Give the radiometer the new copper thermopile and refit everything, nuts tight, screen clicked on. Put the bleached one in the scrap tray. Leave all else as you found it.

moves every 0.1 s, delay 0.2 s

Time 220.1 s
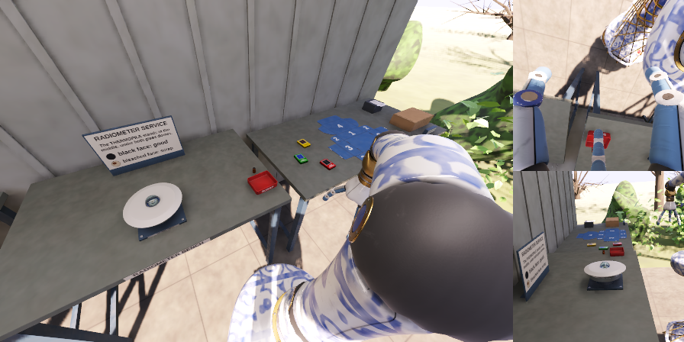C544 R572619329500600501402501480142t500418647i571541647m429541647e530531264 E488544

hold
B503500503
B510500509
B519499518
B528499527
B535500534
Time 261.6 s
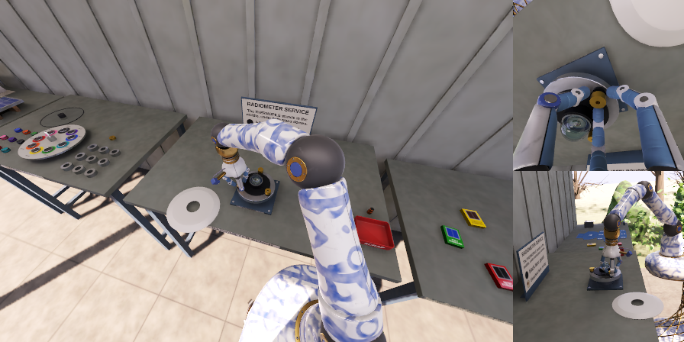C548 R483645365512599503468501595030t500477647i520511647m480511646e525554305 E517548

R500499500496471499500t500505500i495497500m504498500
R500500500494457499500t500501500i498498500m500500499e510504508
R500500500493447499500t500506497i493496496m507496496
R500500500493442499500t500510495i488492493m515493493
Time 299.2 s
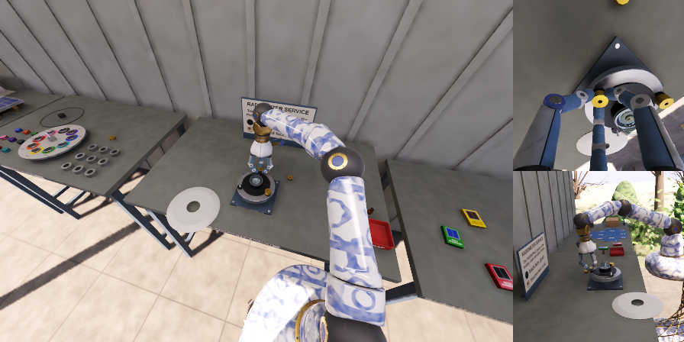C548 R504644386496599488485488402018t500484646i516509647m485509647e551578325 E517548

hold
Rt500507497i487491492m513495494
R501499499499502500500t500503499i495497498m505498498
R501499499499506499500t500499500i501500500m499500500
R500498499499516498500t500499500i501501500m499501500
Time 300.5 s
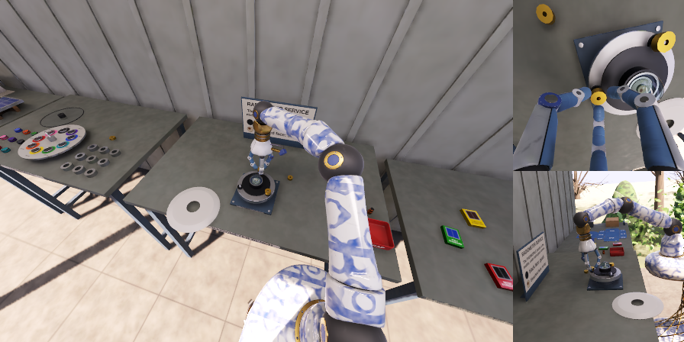C548 R504643386496599488410491458029t500479646i520512647m481511647e548574323 E517548

R500500500499559492500
R500500500499560492500
R500500500498559493500e494496497
R501499500498559493500
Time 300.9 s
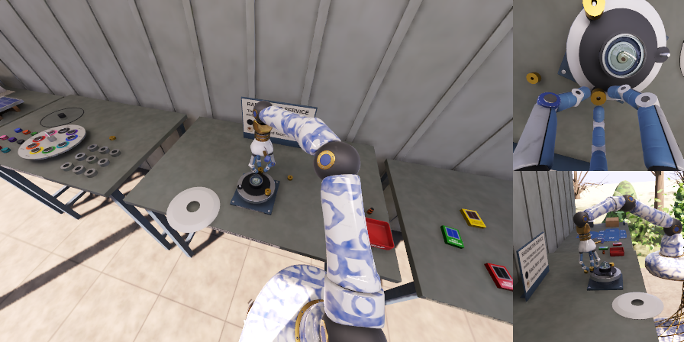C548 R504643386497599488410502544031t500477646i521512647m480512647e544571321 E517548

R501499500498560493500
R499499500499560492500
R500500500499558492500
R500500499498559493500
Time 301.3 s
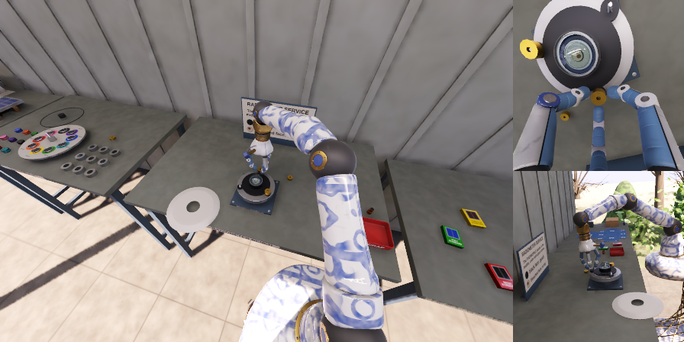C548 R504643386496599488467510594031t500477646i521512647m480512647e541569320 E517548

R500500499498559493500
R500500500499560492500e493497497
R500501500499560492500
R500502500498559493500
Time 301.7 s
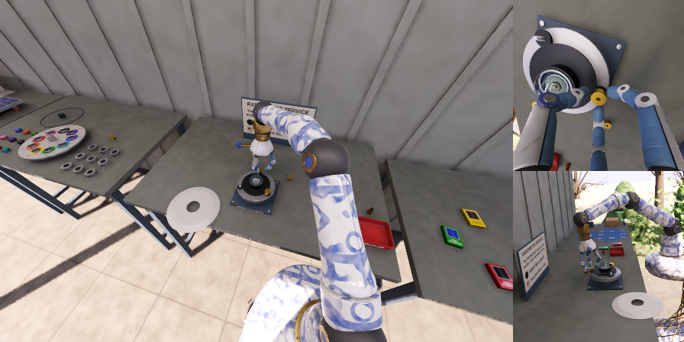C548 R504643385496599488562512578031t500477646i521512647m480512647e536567319 E517548

R500503500498558493500
R500503500499559492500
R500502500499555493500
R500501500499535496500
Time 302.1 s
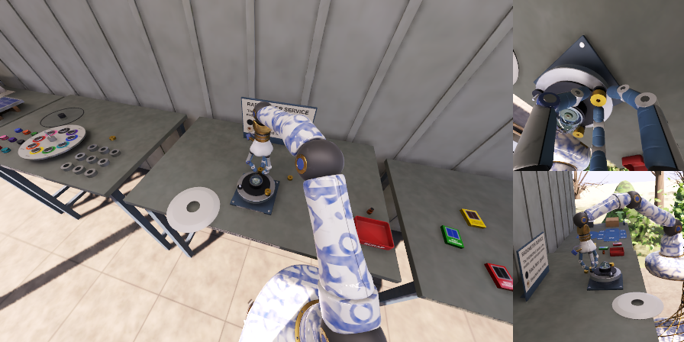C548 R504644386496599488600504500031t500477646i521512647m480512647e532566318 E517548

hold
R500500500500502499500
hold
hold
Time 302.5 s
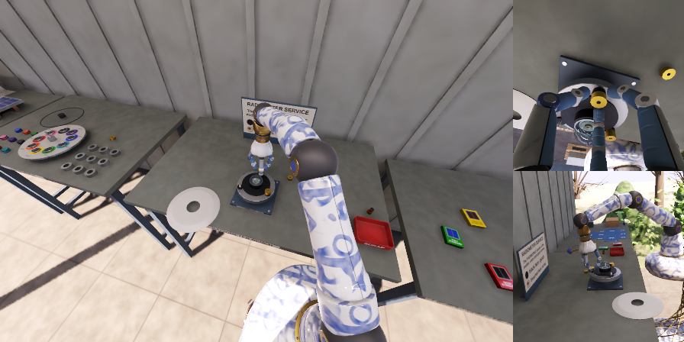C548 R504645386496599488586497450031t500477646i521512647m480512647e530566317 E517548

R501499499500497501500t500502500i498499500m503498499
R501499499500493501500t500508500i493496500m505497499
R500500500501484502500t500510500i491495500m505497500
R500500500501472504500t500505500i495498500m504497500
